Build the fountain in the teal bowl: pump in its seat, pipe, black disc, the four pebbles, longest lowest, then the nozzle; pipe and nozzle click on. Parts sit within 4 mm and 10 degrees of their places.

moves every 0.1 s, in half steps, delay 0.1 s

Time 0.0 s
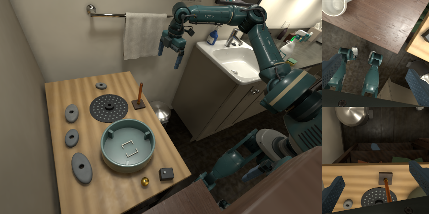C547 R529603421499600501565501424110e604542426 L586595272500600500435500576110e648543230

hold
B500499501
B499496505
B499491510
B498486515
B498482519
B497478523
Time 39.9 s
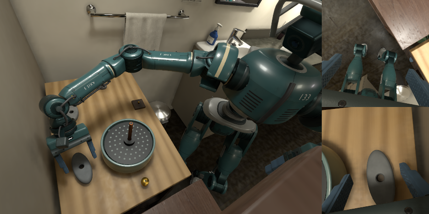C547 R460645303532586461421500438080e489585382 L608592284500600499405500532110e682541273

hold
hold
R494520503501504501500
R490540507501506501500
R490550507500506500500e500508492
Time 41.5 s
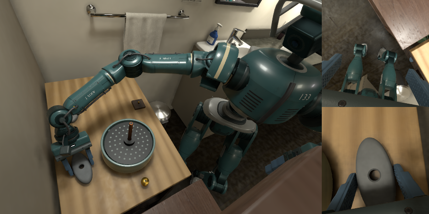C547 R458658304529587460419500441062e489589379 L608592284500600499405500532110e682541273

R500500500500502500490
R500496500500502500490
R503476503500500500490
R507448504
R514418508
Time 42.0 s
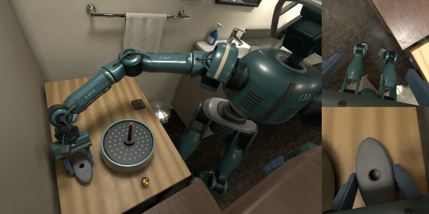C547 R458656305529587460419500441058e489588380 L607592284500600500405500532110e682541273

R522400515
R529394519
R532396522
R537400525
R543400527
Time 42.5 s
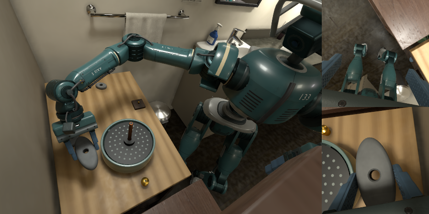C547 R465631309529587460419500441058e489579392 L608592284500600499405500532110e682541273

R550406531
R555412536
R565426542
R573440548
R582466553
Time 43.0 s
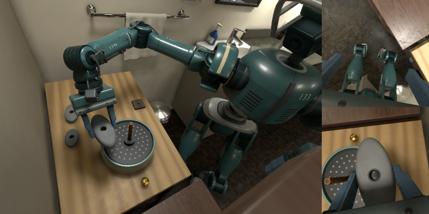C547 R479610318529587460419500441058e493572406 L607592284500600500405500532110e682541273

R583490552e536484570
R567506542e531490554
R547508529e522494535
R524508515
hold
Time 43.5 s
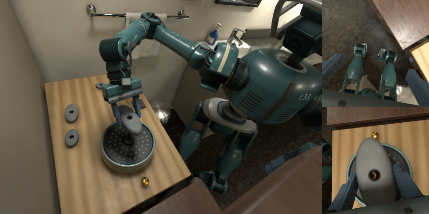C547 R495608328529587460419500441058e501568421 L608592284500600500405500532110e682541273

hold
hold
R501500501
R503504503
R503508503
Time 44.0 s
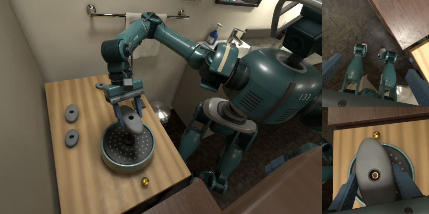C547 R497609329530587460419500441058e501568422 L608592284500600499405500532110e682541273

R503508503
R501510501
R500516500
R500524500
R500534500
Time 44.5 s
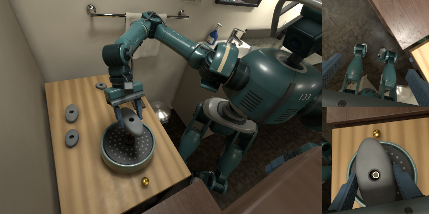C547 R497613329529587459419500441058e502568423 L608592284500600499405500532110e682541273

R501550501
R501566501
R501574501
R499572501
R499560501
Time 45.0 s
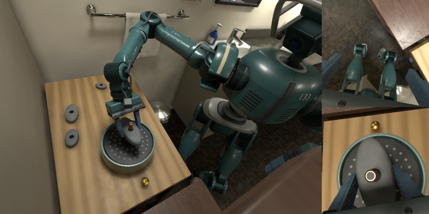C547 R497629329530587460419500441058e501567422 L608592284500600499405500532110e682541273

R500544500
R500530500
R500520500
R500510500
hold
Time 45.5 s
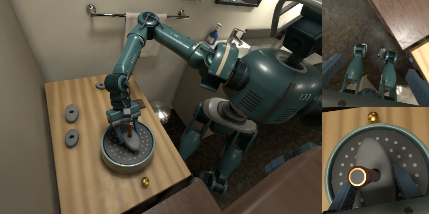C547 R497638329529587459419500441058e500567420 L608592284500600499405500532110e682541273

hold
R501502501500500500519
R500496503
R493478510e509500514
R479460519501502501500e513500521
R451456534506506503500e515498522
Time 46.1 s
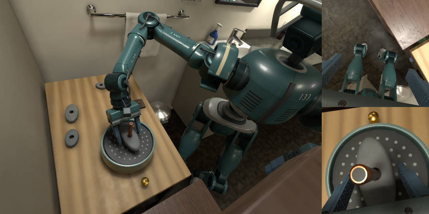C547 R497637329529587460419500441074e501567421 L608592284500600499405500532110e682542273

R422464547507510504500
R405482550509510505500
R399500550509510505500
R398516546509510505500
R398526546509510505500
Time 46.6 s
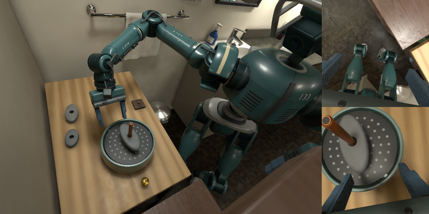C547 R477629341523590463415500447077e503566424 L608592284500600499405500532110e682541273

R399532545509510505500
R398536543509510505500
R399540542509510505500
R400544540509510505500
R402544542509510505500
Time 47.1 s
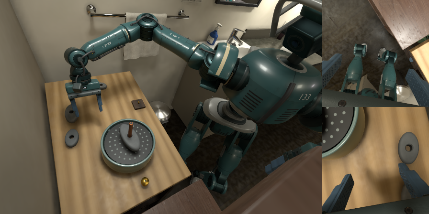C547 R451637353517593467411500455077e498569417 L608592284500600499405500532110e682541273

R406542540510510504500
R427532533507508504500
R450524524506506503500
R472512512
hold
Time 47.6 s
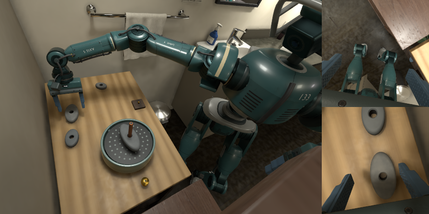C547 R431645362512595472408501462077e492576403 L607592284500600499405500532110e682541273

hold
hold
R494520506501506501500
R492540509501510501500
R493550507500510500500
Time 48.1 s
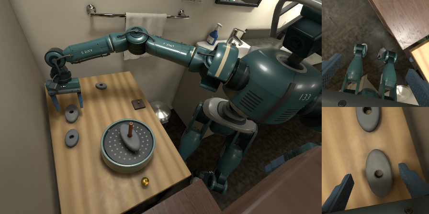C547 R429648363511596473407500464077e491577401 L608592284500600499405500532110e682541273

R496546504
R499536501
R499524501
R500512500
R500504500
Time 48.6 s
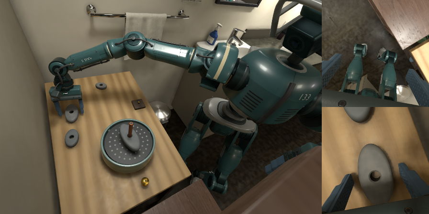C547 R428658364510596472405500468077e491580397 L608592284500600499405500532110e682541273

hold
hold
hold
R500500500500502500460
R500500500500502500460
R500500500500500500460
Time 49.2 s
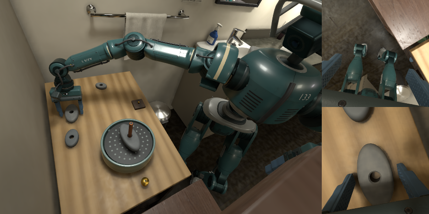C547 R428659364509596472405500469067e491580397 L608592284500600499405500532110e682541273

R500500500500500500460
R500500500500500500460
R500500500500500500490
R500496500500500500490
R501476499500500500490
R507450496
